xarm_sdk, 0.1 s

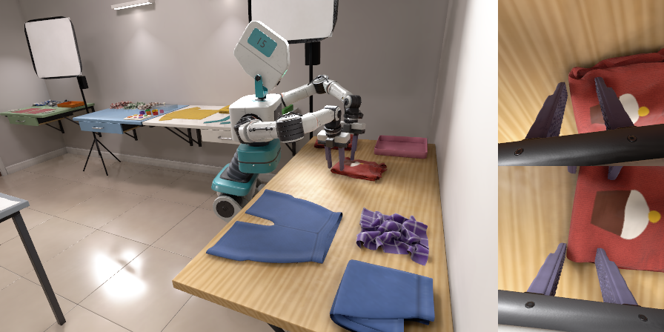R 421 -134 814, 9 19 -98, 92 -40 1, 45. L 470 -18 815, -7 -17 -98, 92 -39 0, 44. Base. Camera 415 -1455 1369, -27 89 -38, 96 26 -8
right.set_servo_cartesian([421.3, -133.6, 813.8, 179.5, -11.9, 66.8])
right.set_gripper_position(302)
left.set_servo_cartesian([470.3, -17.8, 815.2, -179.9, 10.4, 67.0])
left.set_gripper_position(293)
base.move(0.0, 0.0, 0.0)

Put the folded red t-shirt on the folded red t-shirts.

right.set_servo_cartesian([422.5, -132.4, 805.3, 179.4, -11.9, 66.7])
left.set_servo_cartesian([470.3, -18.9, 807.0, -180.1, 10.4, 66.9])
base.move(0.0, 0.2, 0.0)
